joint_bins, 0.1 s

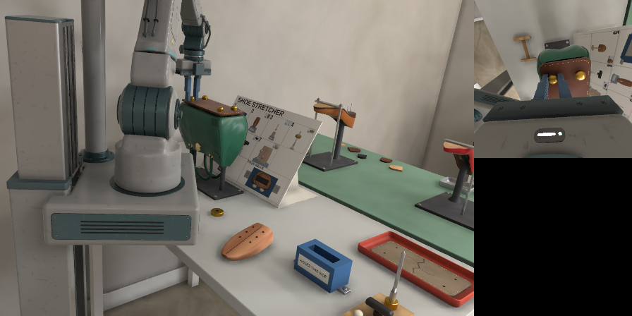R joints -82 25 -6 99 3 56 138, 172 497 286, 1 0 -100, 89 46 1, 19. Torso joints 555. Base. Camera 104 -886 555, 16 93 -32, 99 -14 9

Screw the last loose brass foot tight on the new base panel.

126 128 125 128 129 128 140 0 128 128 128 128
